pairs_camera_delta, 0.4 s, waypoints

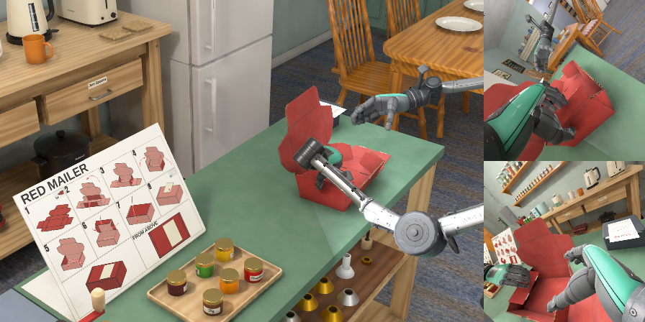R 376 -115 1871, -54 71 -44, -81 -30 50, 94, tips 15 -8 124, 21 101 126, 4 101 125, -13 102 121, -28 100 105. L 227 48 1735, -5 62 78, -61 60 -52, 47, tips 15 -16 124, 21 -77 126, 4 -78 125, -12 -78 121, -28 -80 109. Base. Camera 1805, 1 -86 -50

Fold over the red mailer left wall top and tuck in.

R: position x=-3 y=+13 z=+2 rotation rx=-4.5 ry=-1.8 rz=+2.9 grip=-1 thumb thumb_x=+0 thumb_y=+0 thumb_z=+0 middle middle_x=+0 middle_y=+0 middle_z=+0 ring ring_x=+0 ring_y=+0 ring_z=+0 little little_x=+0 little_y=+1 little_z=+0 | L: position x=+0 y=+3 z=+1 rotation rx=-0.3 ry=+0.0 rz=+0.1 grip=-3 thumb thumb_x=+0 thumb_y=-2 thumb_z=+0 index index_x=+0 index_y=+2 index_z=+0 ring ring_x=+0 ring_y=+0 ring_z=+0 little little_x=+0 little_y=+0 little_z=+0 | base forward=+0 left=+0 turn_left=+0.0
